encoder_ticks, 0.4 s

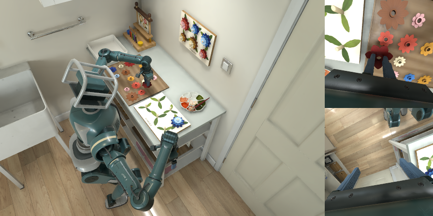R joints 113 81 -92 124 -75 104 -135, 330 -337 182, 0 1 -100, -1 100 1, 110. L joints 92 62 -87 104 92 -95 52, 446 308 105, -1 0 -100, -17 99 0, 21. Torso joints 308. Base. Camera 56 -840 1335, 26 57 -78, 92 -39 2
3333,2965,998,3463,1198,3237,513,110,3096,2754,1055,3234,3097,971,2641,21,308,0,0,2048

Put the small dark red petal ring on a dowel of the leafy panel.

3334,2965,1000,3461,1200,3238,513,110,3089,2604,1066,3264,3103,972,2844,16,307,0,0,2048
